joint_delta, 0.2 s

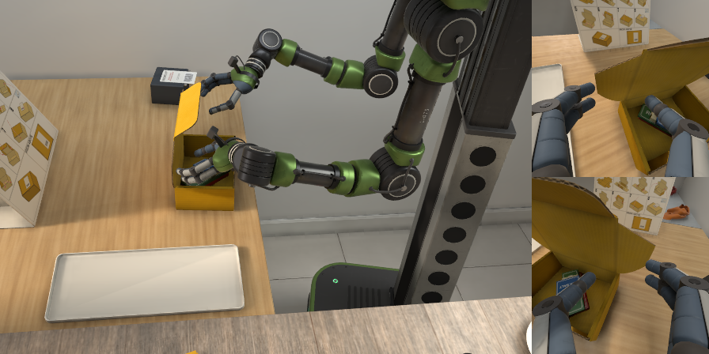R joints -2 1 107 58 -80 38, 608 -58 187, 80 39 -46, 50 -85 15, 69, tips 0 -44 145, 12 43 147, -12 42 147. L joints 21 -2 110 66 -87 44, 593 235 188, 83 -22 -51, -22 -97 4, 69, tips 0 44 145, 12 -43 147, -12 -43 146. Torso joints 721. Base. Camera 325 1341 1096, 6 -77 -64, -99 -12 5

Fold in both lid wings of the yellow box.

R525553434568483562501t500500500i500500500 L500499501500500500501t500500500i500500500m500500500
